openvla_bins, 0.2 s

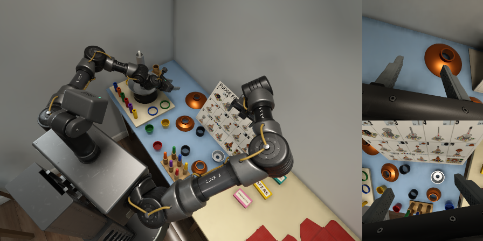R 274 -17 946, -7 34 94, 76 62 -17, 110. L -43 -230 1316, 61 -8 79, 62 67 -41, 68. Base. Camera 1867, 4 -55 -83

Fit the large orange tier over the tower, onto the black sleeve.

127 131 132 128 128 128 255 128 131 132 128 128 128 159 128 128 128
